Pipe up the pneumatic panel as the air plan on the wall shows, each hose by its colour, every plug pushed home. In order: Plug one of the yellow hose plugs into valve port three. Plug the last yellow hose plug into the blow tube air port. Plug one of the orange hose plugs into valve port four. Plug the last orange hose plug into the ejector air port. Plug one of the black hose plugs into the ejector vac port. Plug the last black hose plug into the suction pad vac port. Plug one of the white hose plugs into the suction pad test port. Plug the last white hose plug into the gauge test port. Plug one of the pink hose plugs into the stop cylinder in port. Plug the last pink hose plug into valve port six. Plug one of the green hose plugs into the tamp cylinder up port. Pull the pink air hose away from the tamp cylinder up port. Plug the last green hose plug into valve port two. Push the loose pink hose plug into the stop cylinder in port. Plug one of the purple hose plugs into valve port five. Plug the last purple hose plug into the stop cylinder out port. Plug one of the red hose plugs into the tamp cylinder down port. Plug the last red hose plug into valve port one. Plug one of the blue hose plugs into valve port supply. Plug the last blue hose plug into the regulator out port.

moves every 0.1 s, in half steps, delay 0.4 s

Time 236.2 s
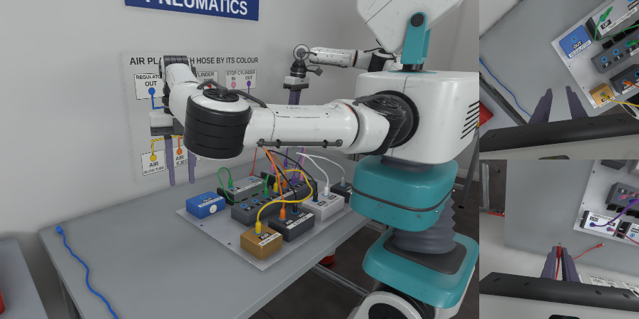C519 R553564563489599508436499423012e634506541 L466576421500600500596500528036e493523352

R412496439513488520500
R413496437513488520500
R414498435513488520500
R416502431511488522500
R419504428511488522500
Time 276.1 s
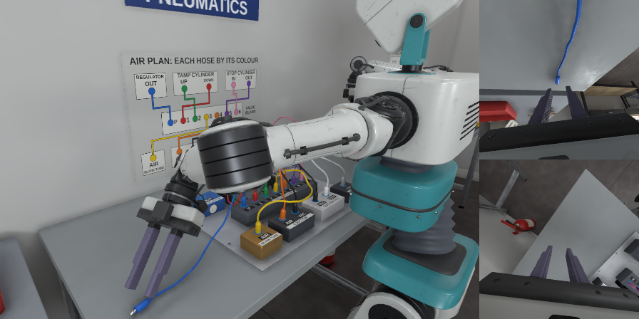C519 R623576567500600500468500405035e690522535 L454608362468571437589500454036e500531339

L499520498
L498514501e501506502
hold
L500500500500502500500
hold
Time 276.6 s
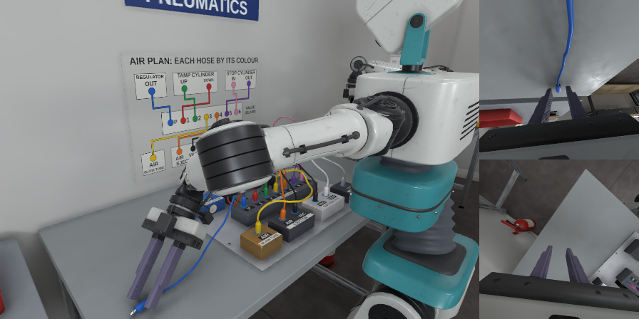C519 R623576567500600500468500405035e690522535 L454614362465571438587500450036e499532340

L500500500500500500464
hold
hold
hold
hold
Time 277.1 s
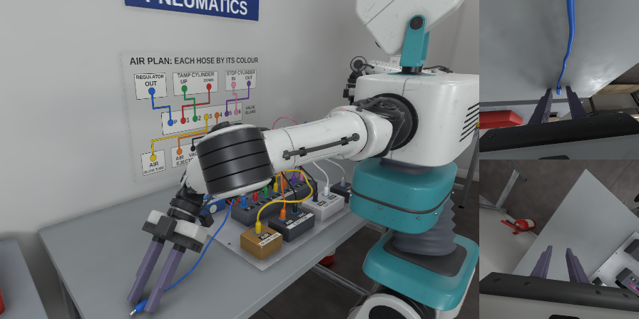C519 R623576567500600500468500405035e690523535 L454615362464571439586500449036e499533340

hold
hold
hold
hold
hold
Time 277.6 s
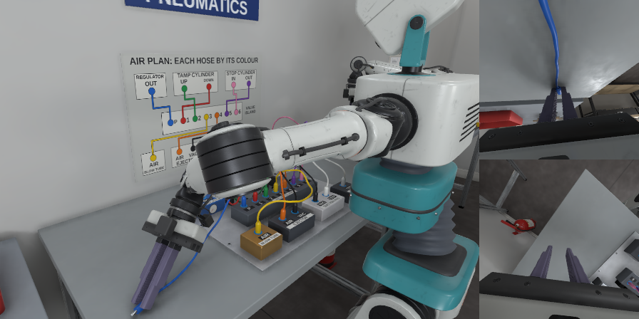C519 R623576567500600500468500405035e690523535 L454615362464571439586500449013e499533340

hold
L500476507504502499500
L501452514509504496500
L503448530517506490500
L503458548524510485500
L505466556526512481500
L505470561526512481500
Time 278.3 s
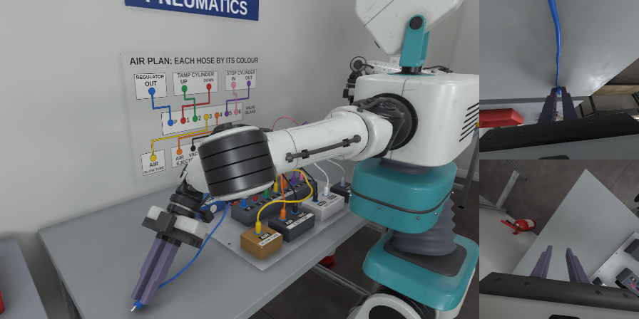C519 R623576567500600500468500405035e690523535 L454610364464573442585500448013e502533337

L509472566528510481500
L512474573528512481500
L514474582527512480500
L516472588526512478500
L519470593526512478500
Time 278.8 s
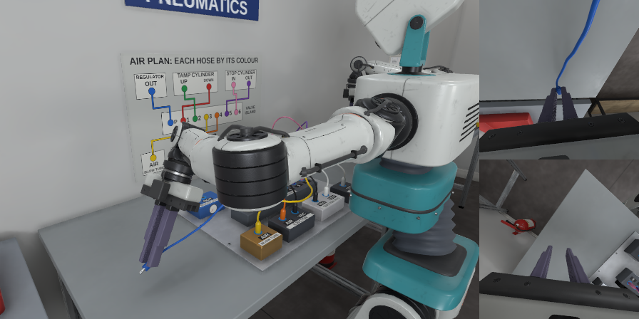C519 R623576567500600500468500405035e690523535 L456600380474590466579500439013e504533334

L523470598526512478500
L524474602525512476500
L522478603525512476500
L521480602525512476500
L520484597525512476500
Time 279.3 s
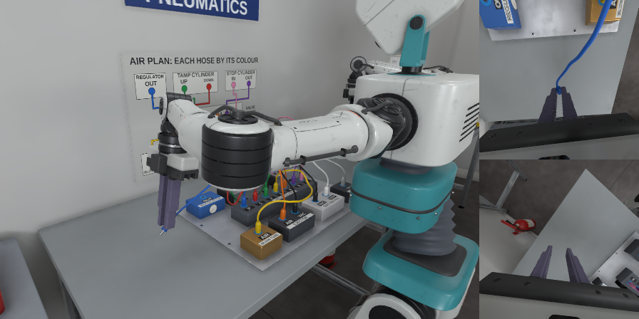C519 R623576567500600500468500405035e690523535 L461592404491599492572501430013e498528342

L518490591522512476500
L517492587522514476500
L516496578521514474500
L514498569522512473500
L514504562521512474500
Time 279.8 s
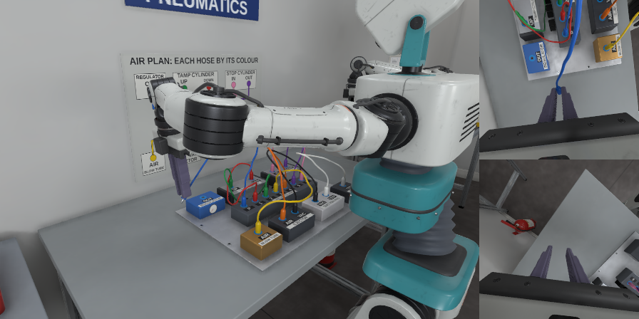C519 R623576567500600500468500405035e690523535 L467587432515598514563501423013e491523356

L511508554520512473500e487508552
L510512547517512472500e487514557
L510518543517512472500
L509530536515510474500
L507538530513510478500
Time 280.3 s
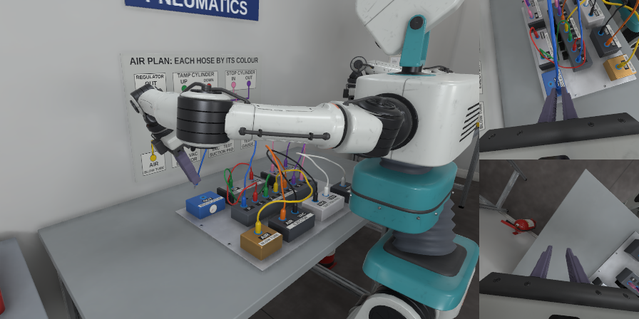C519 R623576567500600500468500405035e690522535 L471587451542586528553502415013e486525371

L503538518508506487500
L502532506
L500520500
L500510500
L500504500500500500500
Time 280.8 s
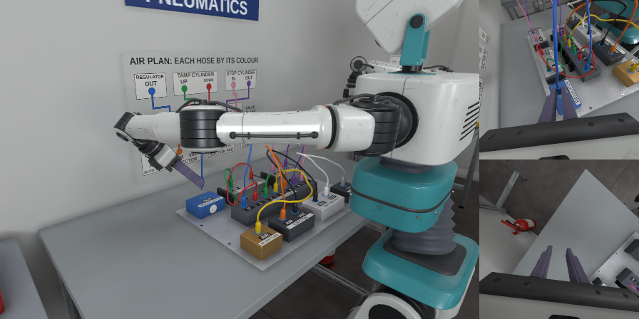C519 R623576567500600500468500405035e690522534 L473595460563571533545502411013e485534387

hold
hold
hold
hold
hold
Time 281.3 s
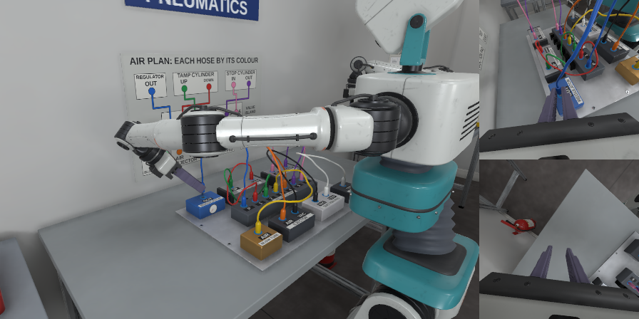C519 R623576567500600500468500405035e690522535 L473598460563571533545502411013e485536387

hold
hold
hold
hold
hold
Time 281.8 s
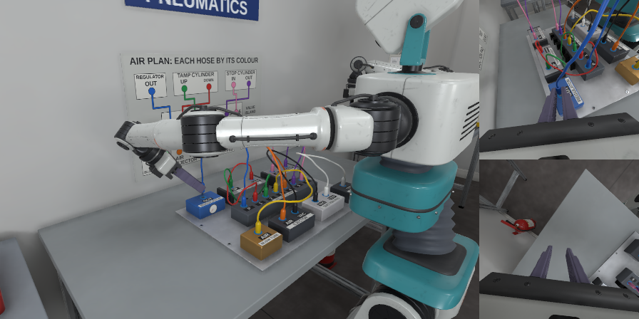C519 R623576567500600500468500405035e690522535 L473598460563571533545502411013e485536387

L502504499
L502508499
L502512499
L500512500
L500510500
L500508500
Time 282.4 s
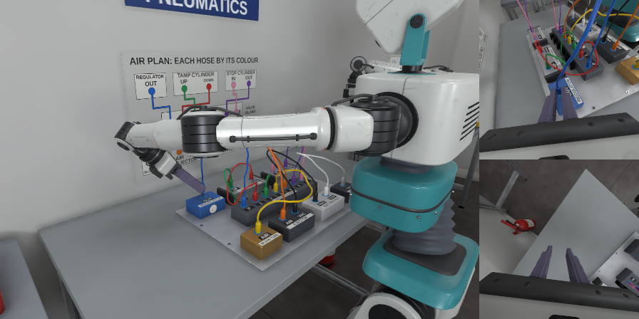C519 R623576567500600500468500405035e690522535 L473599460563571533545502411013e485536387

hold
hold
hold
hold
hold
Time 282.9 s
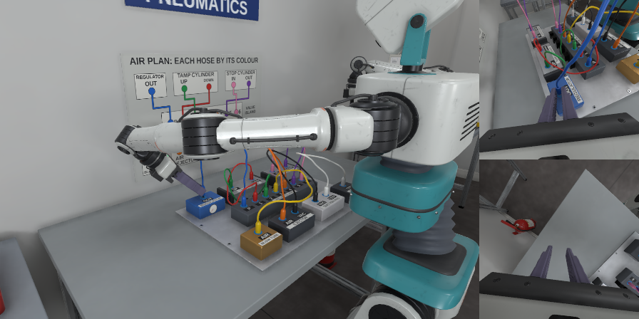C519 R623576567500600500468500405035e690522535 L474600460563570533545502411013e485537388

L500514500
L500524500
L500530500
L500532500
L500532500
L500526500
hold
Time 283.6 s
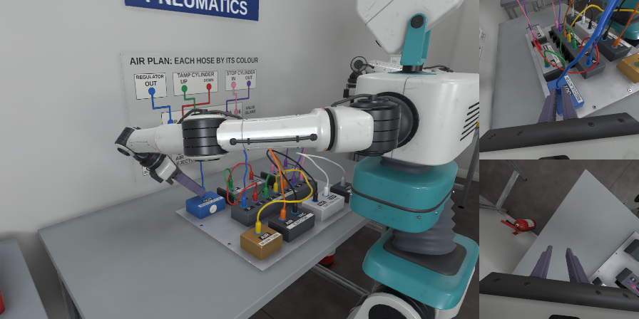C519 R624576566500600500468500405035e690522535 L474602460563570534545502411013e485538388

hold
hold
hold
hold
L500516500
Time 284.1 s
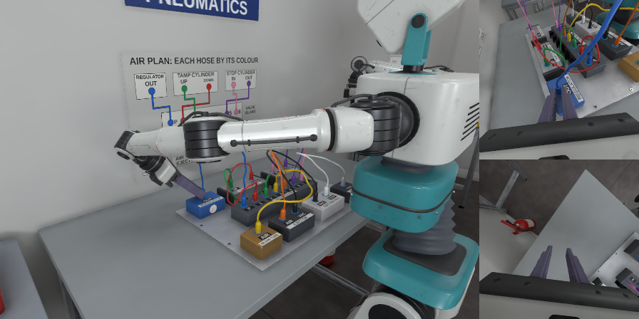C519 R624576566500600500468500405035e690522535 L474603460564569534545503411013e485539389

L500508500
L500502500
L500498500498500501514
hold
hold
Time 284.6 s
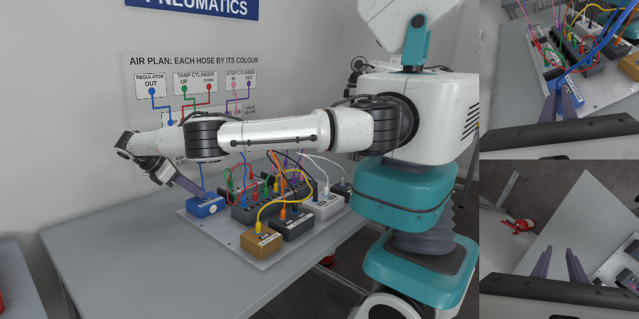C519 R624576567500600500468500405035e690522535 L474603460563570534545502411013e485539388

hold
hold
hold
hold
hold
